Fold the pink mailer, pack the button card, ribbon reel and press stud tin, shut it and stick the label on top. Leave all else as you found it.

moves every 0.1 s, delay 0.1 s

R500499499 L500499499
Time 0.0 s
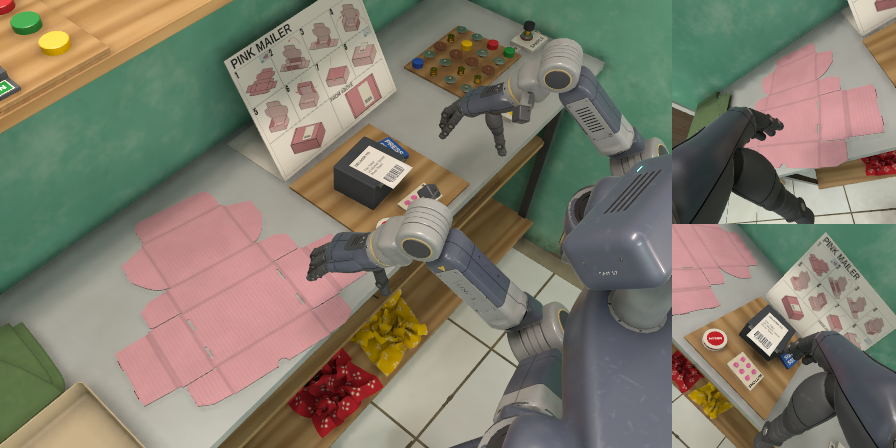C551 R561723484500600500410500545096t515488623i521606624m504606625r487607622l472604602e639726470 L502730410500600500590500455096t515512623i521394624m504394625r487393622l472396602e578731381

R500496499 L500497499
R501490498e500491500 L501490498e500491500
R501482498e500483499 L501482498e500483500
R501476498e500478500 L501476498e500477500
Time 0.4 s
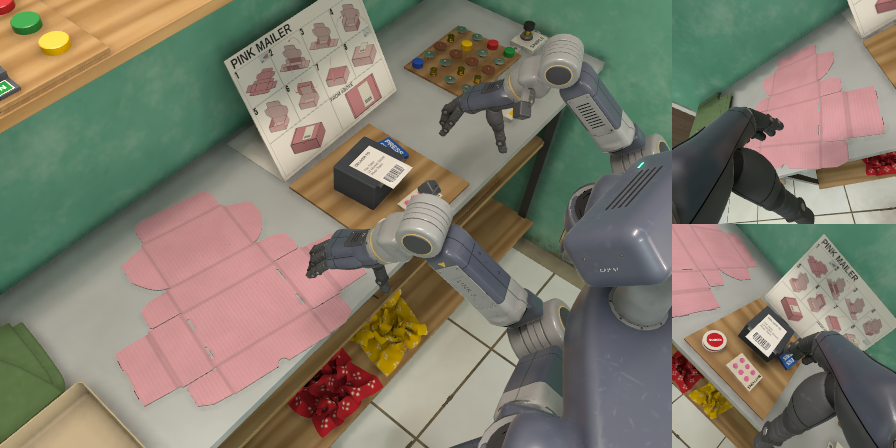C551 R561720484500600500410500545096t515488623i521606624m504606625r487607622l472604602e639724470 L502727410500600500590500455096t515512623i521394624m504394625r487393622l472396602e577730382

R501475498e499477501 L500475498e499476501
R500476499e499478501 L500477499e499478501
R500482499e500482499 L500482499e501482499
R500490499e501490497 L501490499e502489498
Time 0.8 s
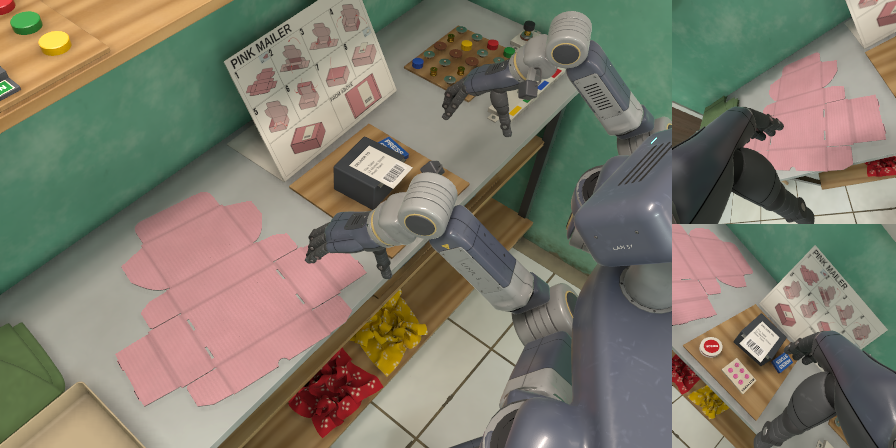C551 R561709484500600500410500545096t515488623i521606624m504606625r487607622l472604602e639714470 L502716410500600500590500455096t515512623i521394624m504394625r487393622l472396602e577719382

hold
hold
hold
hold
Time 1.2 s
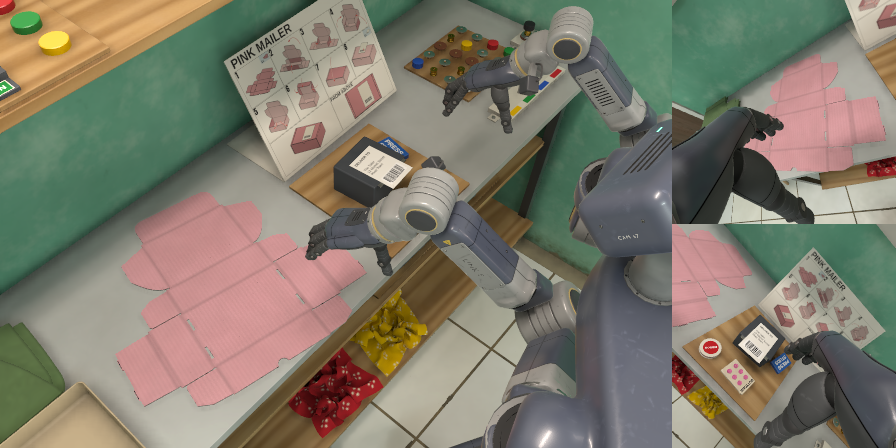C551 R561708484500600500410500545096t515488623i521606624m504606625r487607622l472604602e639711470 L502715410500600500590500455096t515512623i521394624m504394625r487393622l472396602e578717381

L500499498
B502503497
B506511488
B512521475
B519531464
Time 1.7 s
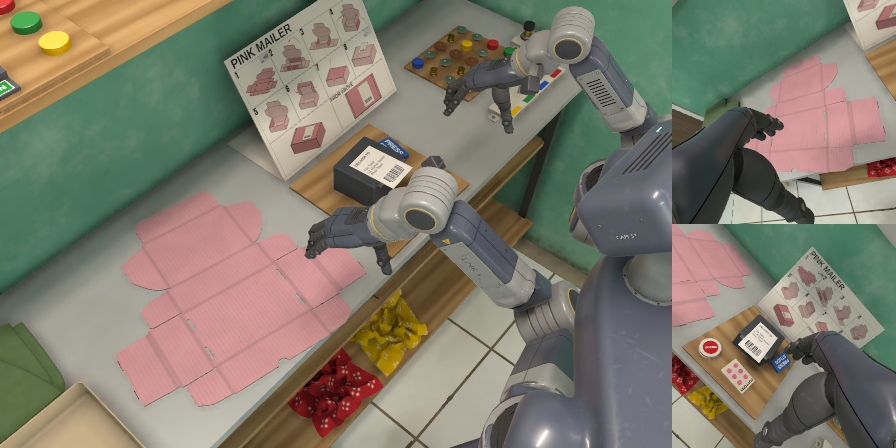C551 R561708484500600500411500546096t515488623i521606624m504606625r487607622l472604602e639711468 L502715410500600499589500454096t515512623i521394624m504394625r487393622l472396602e576717380

B525539455
B529546447
B532550441
B534552438
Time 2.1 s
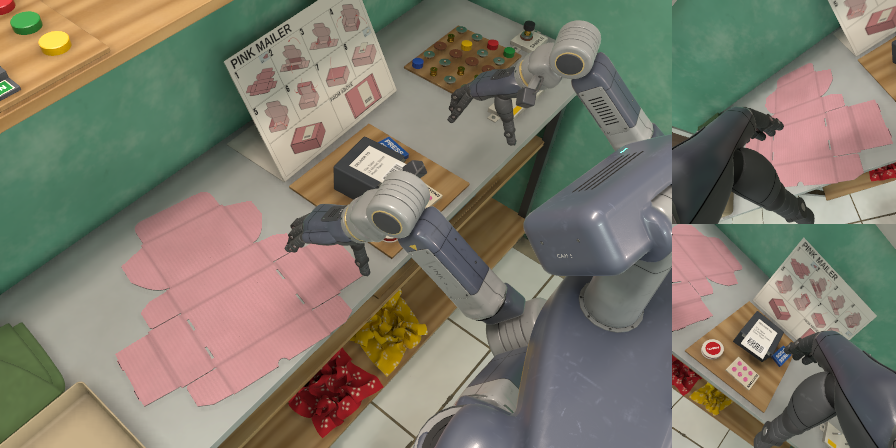C551 R562708476500600500418500557096t515488623i521606624m504606625r487607622l472604602e637711451 L493715411500600500582500443096t515512623i521394624m504394625r487393622l472396602e563717373

B534552438
B533550440
B530547444
B526541451
